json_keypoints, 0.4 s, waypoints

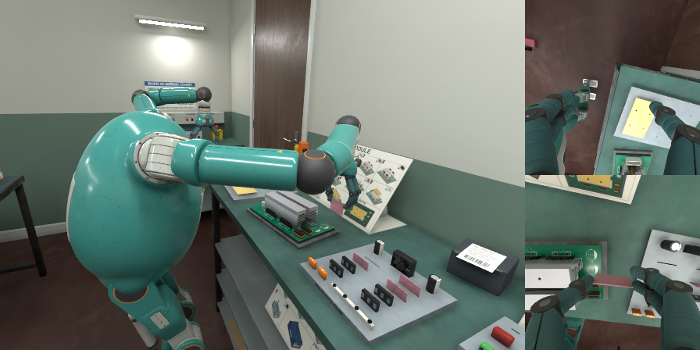R 543 -264 148, 0 -1 -100, 21 -98 1, 51, tips 0 -35 146, 12 32 147, -12 35 147. L 267 403 219, -1 0 -100, 99 15 -1, 105, tips 0 62 145, 12 -61 147, -12 -61 147. Base. Camera -19 -864 482, 41 86 -31, 91 -42 2
{"right": {"points": [543.1, -263.0, 267.5, 535.5, -229.0, 147.3, 550.4, -298.6, 147.7], "thumb": [0.0, -34.6, 146.0], "index": [11.5, 32.3, 146.6], "middle": [-11.5, 34.9, 147.0]}, "left": {"points": [268.0, 402.6, 339.4, 328.6, 412.4, 218.7, 204.8, 393.2, 220.1], "thumb": [0.0, 61.7, 145.4], "index": [11.5, -60.6, 146.6], "middle": [-11.5, -60.6, 146.7]}, "base": [0.0, 0.0, 0.000]}

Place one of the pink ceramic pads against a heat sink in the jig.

{"right": {"points": [550.0, -113.5, 275.1, 524.4, -82.1, 157.1, 543.6, -147.5, 155.3], "thumb": [0.0, -32.7, 145.4], "index": [11.5, 32.0, 146.9], "middle": [-11.5, 31.4, 146.8]}, "left": {"points": [268.0, 402.8, 339.5, 328.9, 412.5, 218.9, 204.7, 393.3, 220.2], "thumb": [0.0, 61.2, 145.0], "index": [11.5, -61.0, 146.5], "middle": [-11.5, -61.0, 146.7]}}
